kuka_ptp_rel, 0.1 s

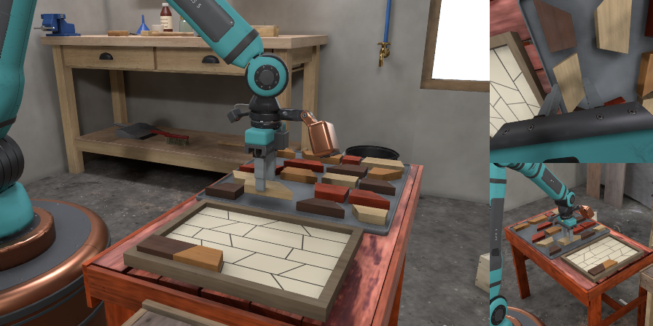R joints -19 16 119 0 44 23, 655 204 612, 0 -1 -100, 6 100 -1, 42. Camera 939 -603 926, -36 88 -30, 93 38 -1

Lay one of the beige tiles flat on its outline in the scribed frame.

PTP_REL {A1 1.54, A2 -0.46, A3 -0.24, A4 0.01, A5 0.70, A6 -1.55}
GRIP(32.0)
